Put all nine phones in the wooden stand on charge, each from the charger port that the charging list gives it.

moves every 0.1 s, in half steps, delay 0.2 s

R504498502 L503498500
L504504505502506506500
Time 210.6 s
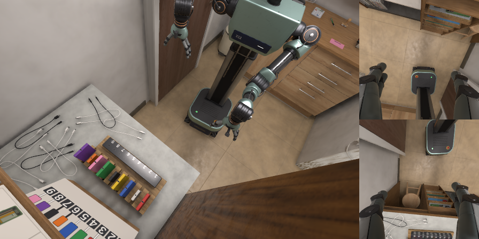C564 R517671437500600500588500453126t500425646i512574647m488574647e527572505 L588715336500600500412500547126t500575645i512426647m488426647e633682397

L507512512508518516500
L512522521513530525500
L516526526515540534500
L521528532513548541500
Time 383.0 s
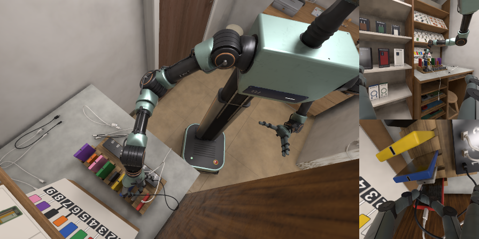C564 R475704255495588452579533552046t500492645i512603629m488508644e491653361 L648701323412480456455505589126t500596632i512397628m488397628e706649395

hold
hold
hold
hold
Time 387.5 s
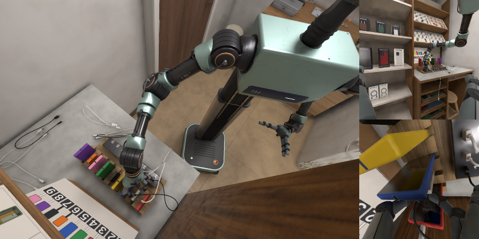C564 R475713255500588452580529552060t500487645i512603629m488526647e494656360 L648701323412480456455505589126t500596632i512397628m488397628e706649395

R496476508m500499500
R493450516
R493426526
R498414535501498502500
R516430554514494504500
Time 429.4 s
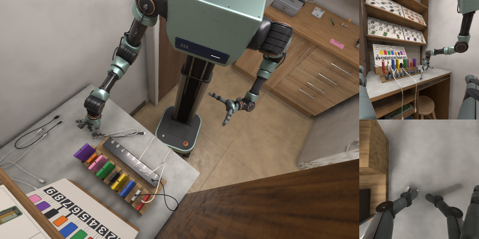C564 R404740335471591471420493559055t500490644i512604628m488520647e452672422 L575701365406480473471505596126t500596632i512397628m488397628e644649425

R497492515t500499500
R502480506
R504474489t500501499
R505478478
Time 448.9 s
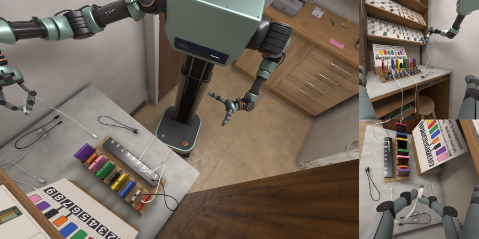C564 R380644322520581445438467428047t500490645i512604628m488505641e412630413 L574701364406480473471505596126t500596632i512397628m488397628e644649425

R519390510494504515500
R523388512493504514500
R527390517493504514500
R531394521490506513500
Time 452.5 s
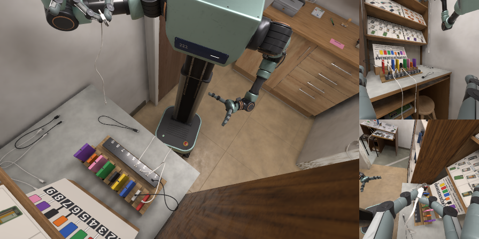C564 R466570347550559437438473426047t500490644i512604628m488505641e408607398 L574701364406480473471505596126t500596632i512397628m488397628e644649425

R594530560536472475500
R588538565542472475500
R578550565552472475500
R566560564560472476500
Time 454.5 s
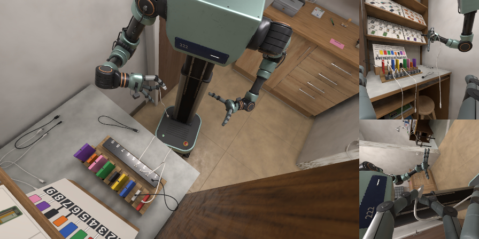C564 R499660364594532514470594487047t500490644i512604628m488505641e449670430 L574701365406480473471505596126t500596632i512397628m488397628e644649425

R459602472515524527500
R452600467514524530500
R447594461513526531500
R442590455514530533500
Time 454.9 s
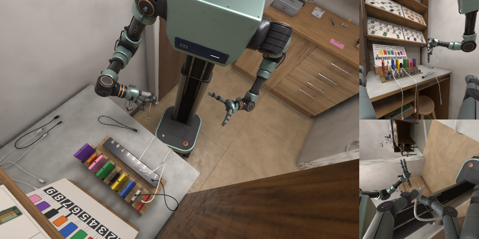C564 R490687358588548502452587507047t500490644i512604628m488505641e452671434 L574701365406480473471505596126t500596632i512397628m488397628e644649425

R437580449516534531500
R435572440518540532500
R438554429525550526500
R447536417529560520500
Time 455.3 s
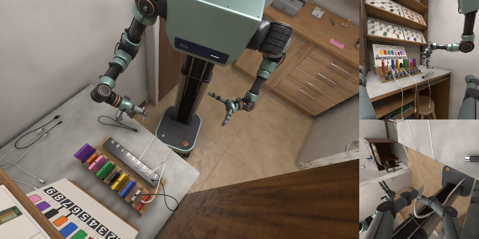C564 R476707347574567490438573530047t500490644i512604628m488505641e453672431 L574701365406480473471505596126t500596632i512397628m488397628e644649425

R463514409530566508500
R479494406528568500500
R492484403528568490500
R498484398527568483500
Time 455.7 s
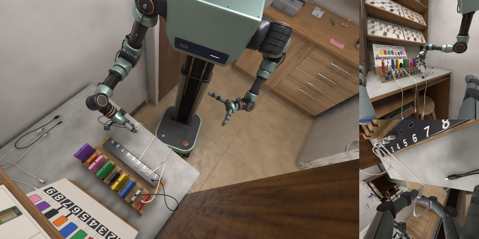C564 R465714329559578477454555569047t500490644i512604628m488505641e455674419 L574701365406480473471505596126t500596632i512397628m488397628e644649425

R496502394522560479500
R492524397517548480500
R492548415513532487500
R492564444506516495500
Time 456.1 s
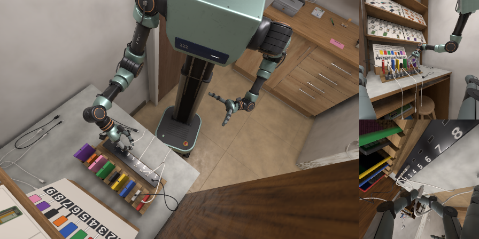C564 R464713306555576465499543590047t500490644i512604628m488505641e460673403 L574701365406480473471505596126t500596632i512397628m488397628e644649425

R493562470
R495544488
R499522498
hold
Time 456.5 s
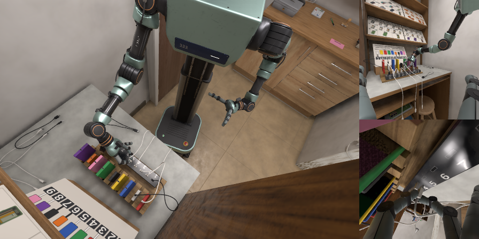C564 R462726294555575463511538592047t500490644i512604628m488505641e461669389 L574701364406480473471505596126t500596632i512397628m488397628e644649425

R500500503
hold
hold
hold
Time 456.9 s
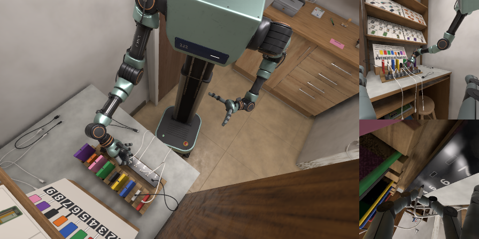C564 R462728294554575462511538592047t500490644i512604628m488505641e462669387 L574701364406480473471505596126t500596632i512397628m488397628e644649425

hold
R500498503
hold
R498498504
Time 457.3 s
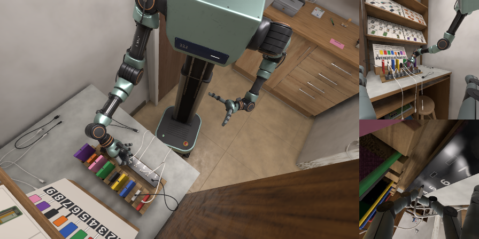C564 R462728294554575462511539592047t500490644i512604628m488505641e462669387 L574701364406480473471505596126t500596632i512397628m488397628e644649425

hold
hold
hold
hold
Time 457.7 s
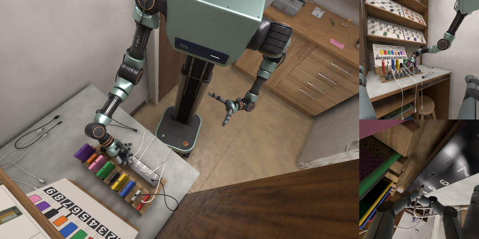C564 R462728294554575462511539592047t500490644i512604628m488505641e461669388 L574701364406480473471505596126t500596632i512397628m488397628e644649425

hold
hold
hold
hold
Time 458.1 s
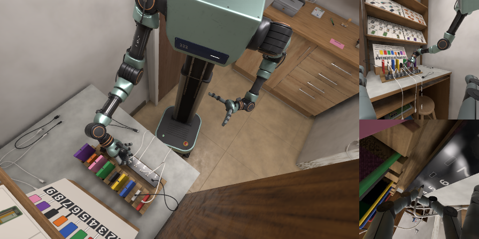C564 R462728294554575462511539592047t500490644i512604628m488505641e461669388 L574701364406480473471505596126t500596632i512397628m488397628e644649425

hold
R501498502
hold
hold
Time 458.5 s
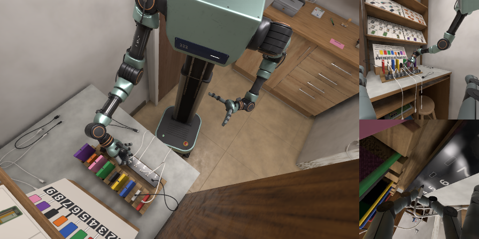C564 R462728294554575462511539592047t500490644i512604628m488505641e461669388 L574701364406480473471505596126t500596632i512397628m488397628e644649425

hold
hold
hold
R497500500502498499500
R494502499503496497500
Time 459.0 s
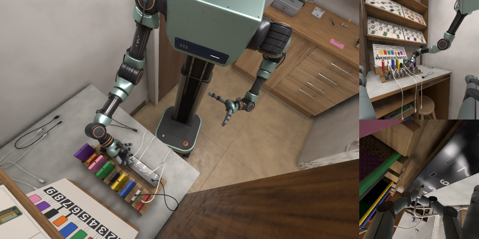C564 R462728294554575462511539592047t500490644i512604628m488505641e462669388 L574701364406480473471505596126t500596632i512397628m488397628e644649425

R494504499
R497504500
R500506503
R500506503
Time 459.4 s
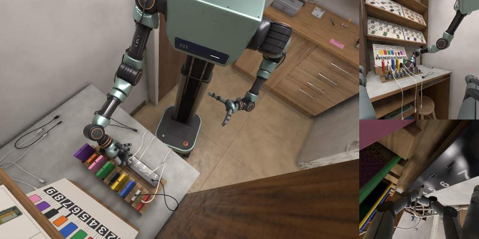C564 R461729294556575464509537592047t500490644i512604628m488505641e460667385 L574701364406480473471505596126t500596632i512397628m488397628e644649425

R500508503501500502500
R501512502
R501514502
R501516502
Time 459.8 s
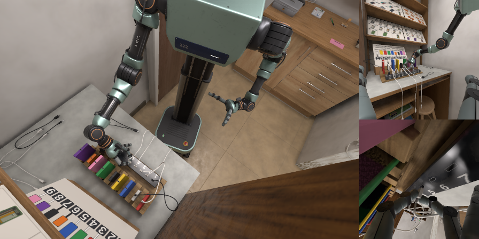C564 R461730294556575464509537592047t500490644i512604628m488505641e460667385 L574701365406480473471505596126t500596632i512397628m488397628e644649425

R501520502
R501520502
R501516502t500498500
Rt500499499
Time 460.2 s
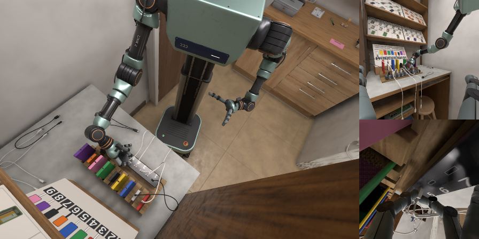C564 R461732294556575464509537592047t500490644i512604628m488505641e460666384 L574701365406480473471505596126t500596632i512397628m488397628e644649425

Rt500502497
Rt500509495
R499504496500500500500t500515493
R499498496t500522491
